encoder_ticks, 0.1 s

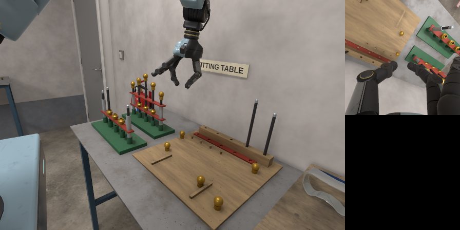R joints -15 35 20 83 -4 64 -92, 691 385 312, -8 11 -99, -58 80 14, 25, tips 0 -25 175, 30 124 157, 0 23 178, -30 125 157. Torso joints 576. Camera 219 -256 466, 52 78 -36, 84 -54 4
1875,2446,2278,2997,2002,2774,1000,25,0,-25,175,30,124,157,0,23,178,-30,125,157,576

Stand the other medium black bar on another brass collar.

1913,2453,2262,2983,2006,2777,997,25,0,-26,176,30,124,158,0,23,178,-30,124,157,576
